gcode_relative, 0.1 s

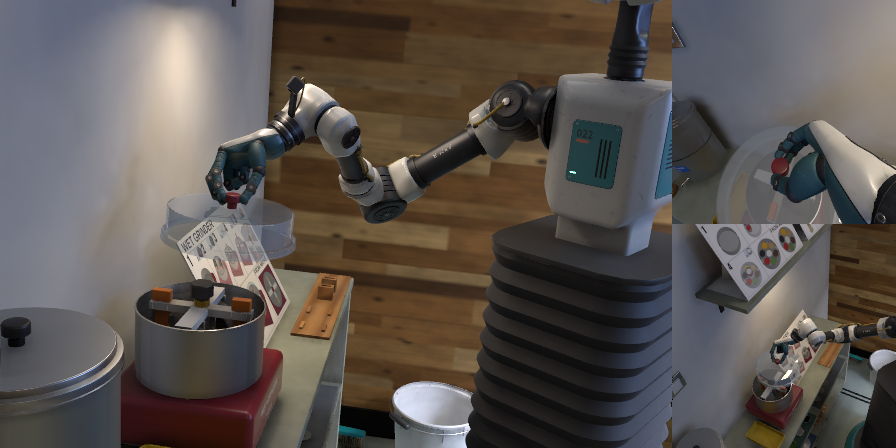R 543 -397 400, 53 40 -74, 60 -80 0, 20, tips 15 27 124, 24 61 125, 6 63 125, -10 42 56, -22 42 51. Base. Camera 1302 513 692, -72 -64 -27, -68 73 8

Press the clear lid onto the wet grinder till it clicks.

G91 G1 X12.7 Y-2.8 Z-16.6 A0.2 B0.6 C-0.2 S5.0
